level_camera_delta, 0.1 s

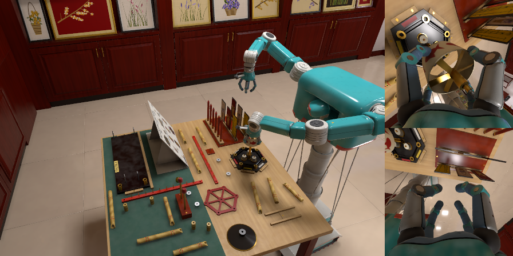R 325 835 1525, 0 100 0, 32 0 95, 38, tips 0 -26 123, 26 0 123, 0 25 123, -26 0 123. L 329 996 1256, 8 88 48, -58 -35 74, 89, tips 0 52 123, 49 0 123, 0 -50 123, -51 0 123. Base. Camera 1178, -1 59 80, 100 2 0

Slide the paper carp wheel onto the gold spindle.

R500500500500500500501t500501500i500500500m500500500r500500500 L500530499500500500485t500466492i452497483m501548485r549497485 B500500500
